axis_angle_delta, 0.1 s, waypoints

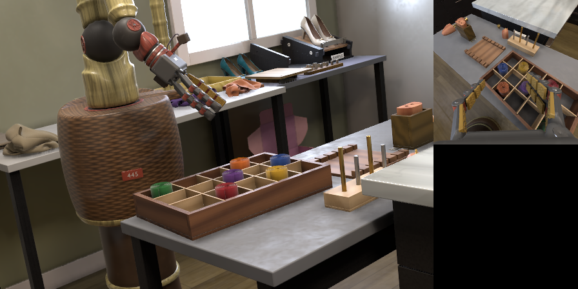R 483 203 220, 30 62 -72, 90 -44 -1, 101. Camera 2051 -202 498, -95 24 -23, 27 95 -14

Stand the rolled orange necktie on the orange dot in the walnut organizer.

position: 0.0 0.0 0.0; rotation: 0.46 -0.15 0.88 0.8; gripper: 13.2
